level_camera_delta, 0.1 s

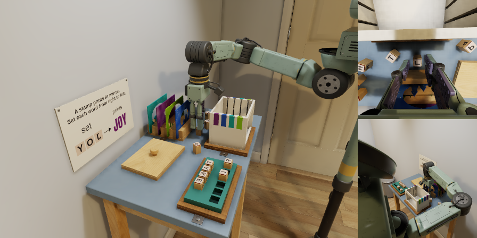R 61 367 728, 1 100 0, -44 0 -90, 34. Base. Camera 420, -1 44 90, 100 3 0

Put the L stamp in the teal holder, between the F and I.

R500513500500500500500 B500500500
